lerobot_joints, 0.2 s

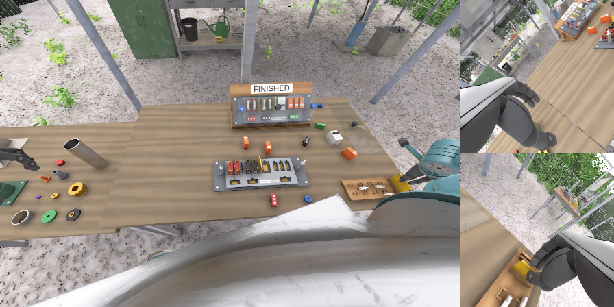R joints 52 110 -103 103 43 -50 131, 127 -698 69, -1 0 -100, -23 -97 0, 11, tips 15 35 123, 21 60 124, 4 63 124. L joints 63 99 -59 119 100 -51 -11, 388 400 263, 1 0 -100, -87 50 -1, 66, tips 15 -6 124, 21 -88 125, 4 -87 125. Torso joints 384. Base. Head -18 57. Camera 111 -22 587, 52 -17 -84, -31 -95 0
{"right_j1.pos": 51.7, "right_j2.pos": 110.2, "right_j3.pos": -103.4, "right_j4.pos": 103.0, "right_j5.pos": 43.4, "right_j6.pos": -49.9, "right_j7.pos": 130.9, "right_grip.pos": 11, "right_thumb_x.pos": 15.4, "right_thumb_y.pos": 35.2, "right_thumb_z.pos": 122.6, "right_index_x.pos": 20.8, "right_index_y.pos": 59.6, "right_index_z.pos": 124.2, "right_middle_x.pos": 4.3, "right_middle_y.pos": 62.7, "right_middle_z.pos": 124.1, "left_j1.pos": 62.7, "left_j2.pos": 98.8, "left_j3.pos": -59.2, "left_j4.pos": 119.2, "left_j5.pos": 100.5, "left_j6.pos": -50.6, "left_j7.pos": -10.9, "left_grip.pos": 69, "left_thumb_x.pos": 15.1, "left_thumb_y.pos": -6.1, "left_thumb_z.pos": 124.2, "left_index_x.pos": 21.3, "left_index_y.pos": -87.5, "left_index_z.pos": 125.0, "left_middle_x.pos": 4.2, "left_middle_y.pos": -87.3, "left_middle_z.pos": 125.0, "t1.pos": 384.2, "forward.pos": 0.0, "left.pos": 0.0, "turn_left.pos": 0.0, "pan.pos": -17.9, "tilt.pos": 56.9}

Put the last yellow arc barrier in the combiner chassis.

{"right_j1.pos": 51.7, "right_j2.pos": 109.6, "right_j3.pos": -103.7, "right_j4.pos": 102.5, "right_j5.pos": 43.5, "right_j6.pos": -50.0, "right_j7.pos": 131.5, "right_grip.pos": 0, "right_thumb_x.pos": 16.8, "right_thumb_y.pos": 48.5, "right_thumb_z.pos": 117.4, "right_index_x.pos": 20.4, "right_index_y.pos": 50.0, "right_index_z.pos": 121.0, "right_middle_x.pos": 4.3, "right_middle_y.pos": 57.9, "right_middle_z.pos": 122.9, "left_j1.pos": 62.7, "left_j2.pos": 98.8, "left_j3.pos": -59.2, "left_j4.pos": 119.2, "left_j5.pos": 100.5, "left_j6.pos": -50.6, "left_j7.pos": -10.9, "left_grip.pos": 69, "left_thumb_x.pos": 14.9, "left_thumb_y.pos": -6.2, "left_thumb_z.pos": 124.2, "left_index_x.pos": 21.3, "left_index_y.pos": -87.6, "left_index_z.pos": 125.0, "left_middle_x.pos": 4.3, "left_middle_y.pos": -87.3, "left_middle_z.pos": 125.0, "t1.pos": 384.2, "forward.pos": 0.0, "left.pos": 0.0, "turn_left.pos": 0.0, "pan.pos": -17.9, "tilt.pos": 56.9}
